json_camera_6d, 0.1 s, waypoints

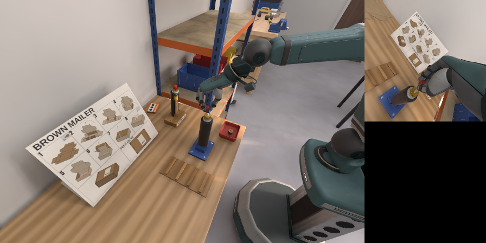R 94 -56 615, -4 72 69, -98 -17 12, 7, tips 15 34 124, 24 55 126, 6 57 125. Base. Camera 1440, 3 -72 -70
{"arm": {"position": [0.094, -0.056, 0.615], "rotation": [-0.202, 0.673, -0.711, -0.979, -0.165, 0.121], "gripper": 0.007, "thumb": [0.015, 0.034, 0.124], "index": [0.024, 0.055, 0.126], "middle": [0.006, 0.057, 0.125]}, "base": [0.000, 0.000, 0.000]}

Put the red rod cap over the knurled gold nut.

{"arm": {"position": [0.104, -0.058, 0.623], "rotation": [-0.214, 0.672, -0.709, -0.976, -0.168, 0.136], "gripper": 0.000, "thumb": [0.016, 0.046, 0.120], "index": [0.022, 0.048, 0.123], "middle": [0.006, 0.052, 0.123]}, "base": [0.000, 0.000, 0.000]}
